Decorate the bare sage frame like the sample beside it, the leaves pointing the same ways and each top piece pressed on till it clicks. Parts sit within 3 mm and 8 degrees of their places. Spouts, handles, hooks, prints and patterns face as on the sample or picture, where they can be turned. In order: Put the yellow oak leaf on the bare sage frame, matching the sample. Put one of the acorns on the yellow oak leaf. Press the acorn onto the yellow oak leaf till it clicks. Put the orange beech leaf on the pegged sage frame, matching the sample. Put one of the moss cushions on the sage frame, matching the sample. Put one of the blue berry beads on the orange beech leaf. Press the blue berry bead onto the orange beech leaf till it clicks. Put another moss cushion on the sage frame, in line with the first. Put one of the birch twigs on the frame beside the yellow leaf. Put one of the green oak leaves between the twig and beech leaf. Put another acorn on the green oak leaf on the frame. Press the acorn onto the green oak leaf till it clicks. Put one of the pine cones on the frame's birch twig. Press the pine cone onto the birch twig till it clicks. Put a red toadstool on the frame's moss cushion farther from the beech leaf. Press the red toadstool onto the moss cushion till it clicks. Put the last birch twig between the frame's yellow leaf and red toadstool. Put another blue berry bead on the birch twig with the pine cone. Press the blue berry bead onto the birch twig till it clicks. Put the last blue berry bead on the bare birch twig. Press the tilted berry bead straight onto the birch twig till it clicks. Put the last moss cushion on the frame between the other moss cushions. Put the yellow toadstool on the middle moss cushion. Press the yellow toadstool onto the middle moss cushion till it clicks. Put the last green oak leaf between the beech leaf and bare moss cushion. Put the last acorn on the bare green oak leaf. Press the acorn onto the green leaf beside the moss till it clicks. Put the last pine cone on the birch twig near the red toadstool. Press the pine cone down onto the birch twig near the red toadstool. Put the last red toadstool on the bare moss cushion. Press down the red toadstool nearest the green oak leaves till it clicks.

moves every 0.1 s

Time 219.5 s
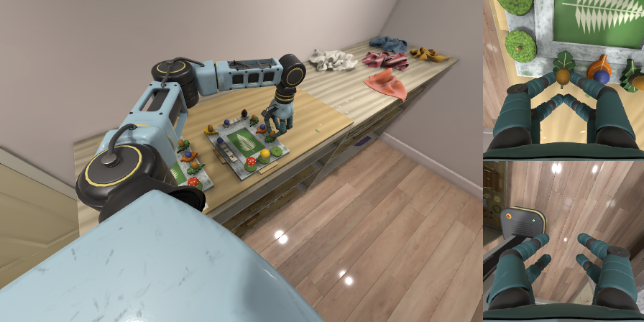C553 R616594206500600500582500443040t518472631i519528631m481528631r481472631e584554137 L534609369500600500437500578015t518515630i519484631m481494628r481507628e460552347 E546553

Lt501495499i497510497m500499500r500501500
Lt501497499i497506498m500497501r500503501
Li497506498
Lt500497499i497506498
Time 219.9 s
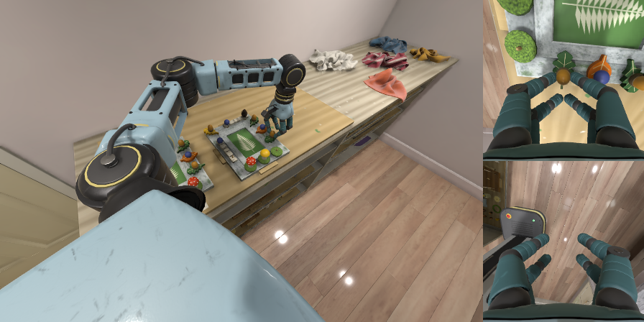C553 R616594206500600500582500443040t518472631i519528631m481528631r481472631e584554137 L534609369500600500437500578016t519516631i519483631m481492629r481509629e460552347 E546553

Lt500498500i499503499
Lt499500500i500501500m500501500r500499500
Lt500502500i500498500m500499500r500501500
Lt500504500i500496500m500497500r500503500
Lt500505500i500495500m500495500r500505500
Lt500503500m500496500r500504500
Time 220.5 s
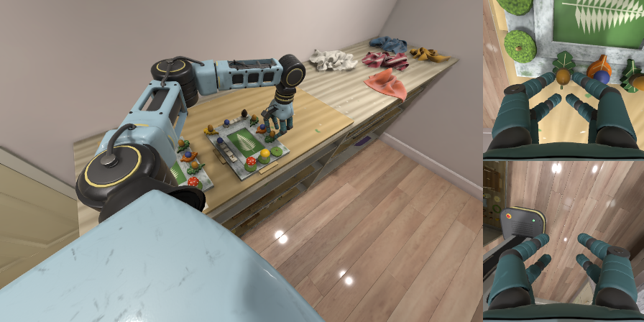C553 R616594206500600500582500443040t518472631i519528631m481528631r481472631e584554137 L534609369500600500437500578025t519521631i519479631m481489629r481512629e460552347 E546553

Li500499500m500492501r500506501
Lm500492502r500507502
L499494499m500493502
L499484499m500495501r500505501
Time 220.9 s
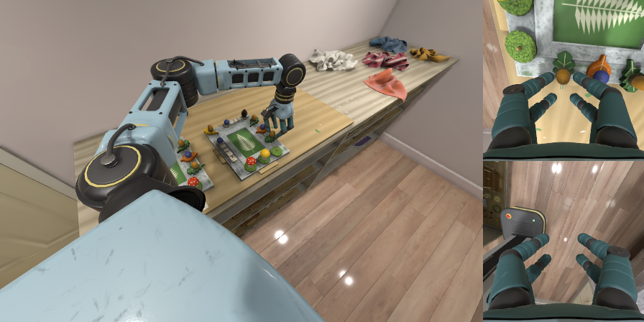C553 R616594206500600500582500443040t518472631i519528631m481528631r481472631e584554137 L534608369500600500437500578026t519521631i519479631m481481631r481519630e460552347 E546553

L499481499t500495500i500505500m500503501r500497501
L499486499
hold
Lt500495500i500505500m500505500r500495500
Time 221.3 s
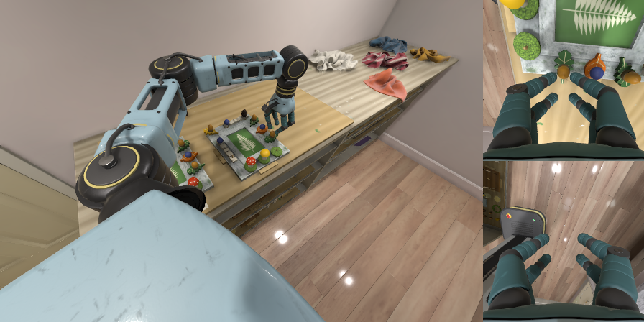C553 R616594206500600500582500443040t518472631i519528631m481528631r481472631e584554137 L534604368500600500437500578017t519516631i519483631m481484631r481516631e460550347 E546553

Lt500495500i500505500m500505500r500495500
Lm500505500r500495500
Lt500495500i500505500m500505500r500495500
Lt500495500i500505500m500505500r500495500
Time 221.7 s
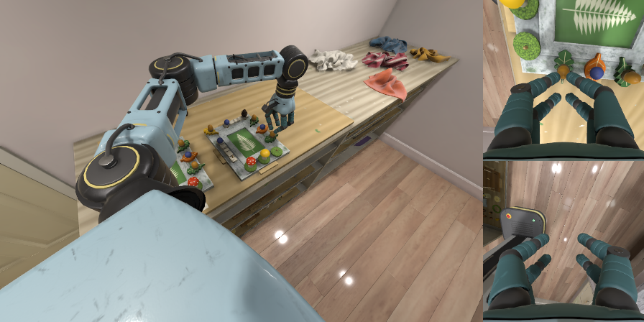C553 R616594206500600500582500443040t518472631i519528631m481528631r481472631e584554137 L534604368500600500437500578006t519511631i519488631m481490631r481510631e460550347 E546553

Lt500495500i500505500m500505500r500495500
Lt500495500i500505500m500505500r500495500
L499502500t500496500i500505500m500504500r500496500
L499506500t500499499i500502499m500503498r500497498
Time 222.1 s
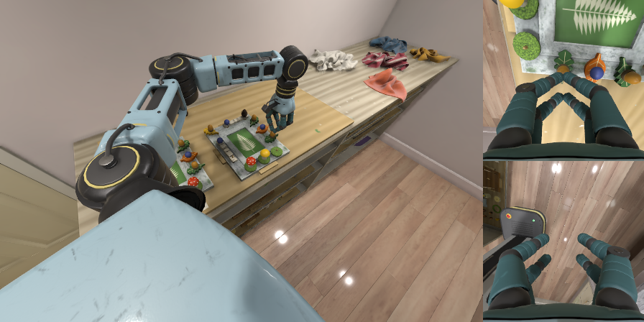C553 R616594206500600500582500443040t518472631i519528631m481528631r481472631e584554137 L534604369500600500437500578000t519506631i519493631m481493632r481507632e460550347 E546553

L499510499t500496498i500507497m500508496r500492496
L499514499t500495497i500508496m500509495r500491495
L499515500t500495498m500509496
hold
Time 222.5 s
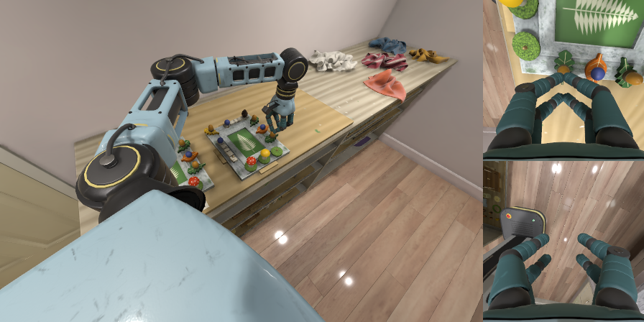C553 R616595206500600501582500443040t518472631i519528631m481528631r481472631e585554138 L534605369500600500437499578000t519507630i519493630m481494631r481506631e461551348 E546553

Lr500492497
hold
hold
L499505500t500497499i500505498m500506497r500494497
L498497501t500506500i500495500m500495499r500505499
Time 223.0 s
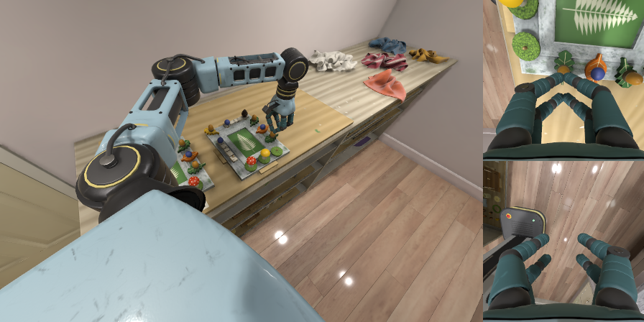C553 R616595206500600500582500443040t518472631i519528631m481528631r481472631e585554138 L534605369499600500437499578000t519507630i519493630m481494631r481506631e462551348 E546553

L492491503t500516501i500485501m500484500r500516500
L484486507t500519501i500481501m500481500r500519500
L470485512i500484501m500484501r500516501
L458489517
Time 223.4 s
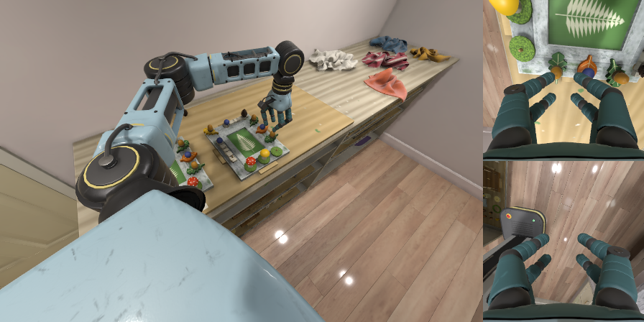C553 R616594206500600500582500443040t518472631i519528631m481528631r481472631e584554137 L529601371500600500437500578030t519524631i519478631m481478631r481522631e456550347 E546553

L449496522r500504500e463497494
L445501525
L444503525
L443502525
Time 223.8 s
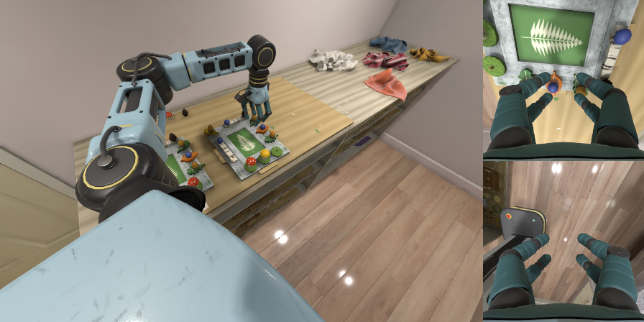C553 R616595206500600500582500443040t518472631i519528631m481528631r481472631e584554137 L511601379500600500437500578036t519526631i519474631m481474631r481526631e443550344 E546553

L443502525
L443502525
L444503525
L444503525
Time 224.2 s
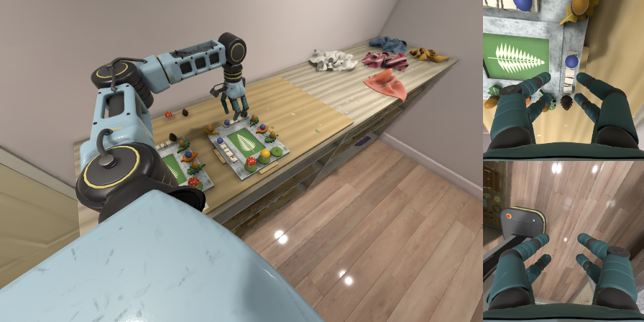C553 R616595206500600500582500443040t518472631i519528631m481528631r481472631e585554137 L491602388500600500437500578036t519526631i519474631m481474631r481526631e432551340 E546553

L444503525
L444502525
L444502525
L444503525
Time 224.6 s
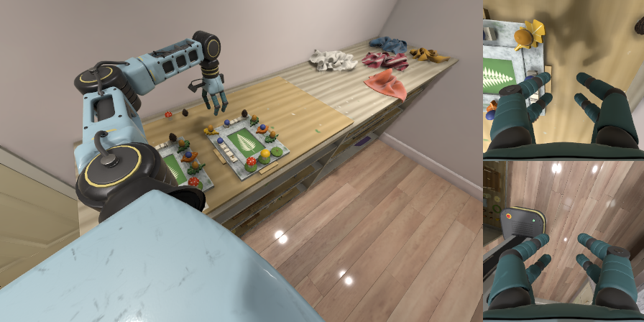C553 R616594206500600500582500443040t518472631i519528631m481528631r481472631e585554137 L471603398500600500437501578036t519526631i519474631m481474631r481526631e426551336 E546553

L444503524
L444503524
L444503524
L447504523
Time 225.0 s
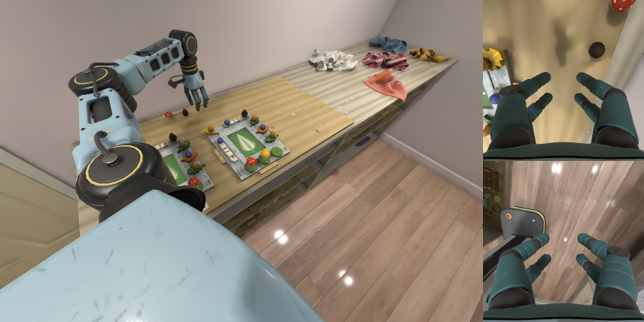C553 R616594206500600500582500443040t518472631i519528631m481528631r481472631e585554137 L451604406500600499437501578036t519526631i519474631m481474631r481526631e424552335 E546553

L457506519
L468509514
L482507508
hold
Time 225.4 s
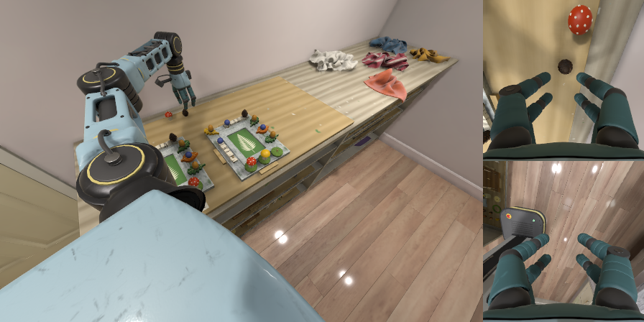C554 R616594206500600500582500443040t518472631i519528631m481528631r481472631e585554137 L438607412500600499437501578036t519526631i519474631m481474631r481526631e427552337 E546553

hold
hold
hold
hold
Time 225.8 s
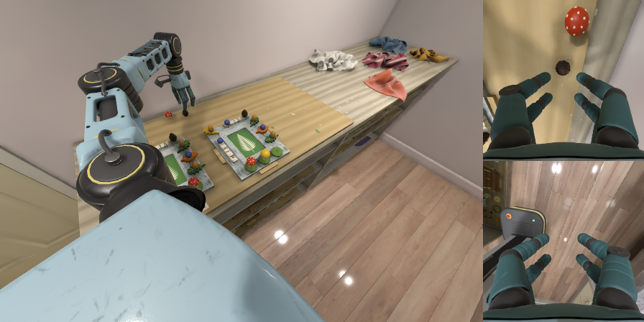C553 R616594206500600500582500443040t518472631i519528631m481528631r481472631e585554137 L437607413500600500437500578036t519526631i519474631m481474631r481526631e427552337 E546553

hold
L501499499
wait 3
L500513498
L501525498
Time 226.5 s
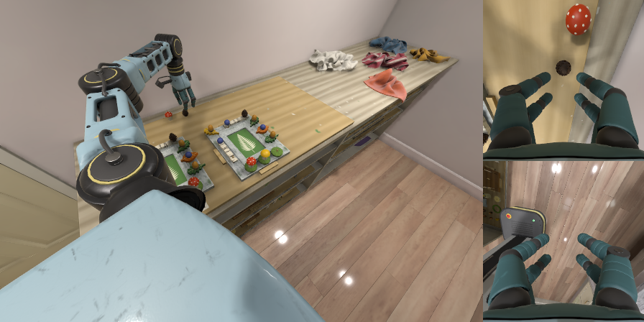C553 R616595206500600500582500443040t518472631i519528631m481528631r481472631e585554137 L438609413500600500437500578036t519526631i519474631m481474631r481526631e427552337 E546553

L500527498
L500519498
L499510499
hold
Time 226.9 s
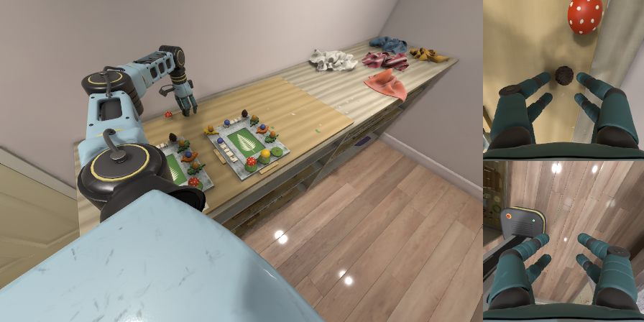C554 R616594206500600500582500443040t518472631i519528631m481528631r481472631e585554137 L438616412500600500437500578036t519526631i519474631m481474631r481526631e427554337 E546553

L500500499
Lt500495500i500506500m500506500r500494500
Lt500498500i500502500m500503500r500498500
Lt500496499i500507498m500508498r500493498
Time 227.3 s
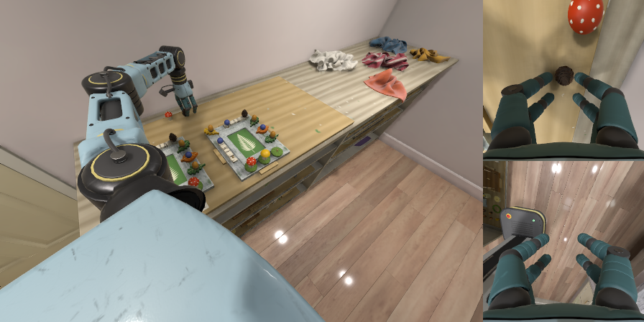C553 R616595206500600500582500443040t518472631i519528631m481528631r481472631e585554137 L438616412500600500437500578030t519523631i519477631m481478631r481523631e427554337 E546553

Lt500496500i500505500m500505500r500495500
Lm500505500
Lt500497501i500503501m500503501r500497501
Lt500501500i500498500m500503500r500496500
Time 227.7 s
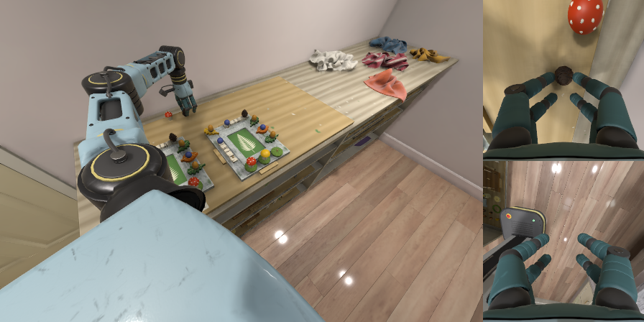C553 R616595206500600500582500443040t518472631i519528631m481528631r481472631e585554137 L438616412500600500437500578024t519521631i519480631m481483631r481518631e427554337 E546553

Lt500498499i500504499m500503499r500497499
Lt500494498i500509497m500508497r500493497
Lt500491497i500514495m500511495r500490495
L500498499i500512496
